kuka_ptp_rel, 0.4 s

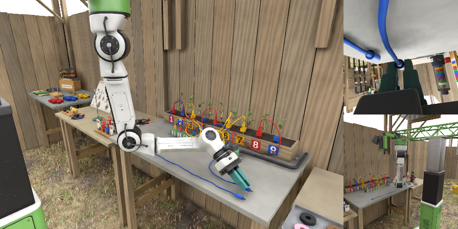R joints 43 -1 -4 88 -47 -60 -113, 576 -437 38, -3 -79 -61, 100 -4 0, 12. Torso joints 571. Base. Camera -93 -712 538, 68 67 -30, 70 -72 -2

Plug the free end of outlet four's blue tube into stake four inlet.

PTP_REL {A1 -4.53, A2 4.02, A3 -2.63, A4 20.33, A5 4.77, A6 -21.73, A7 -10.39}
GRIP(0.2)
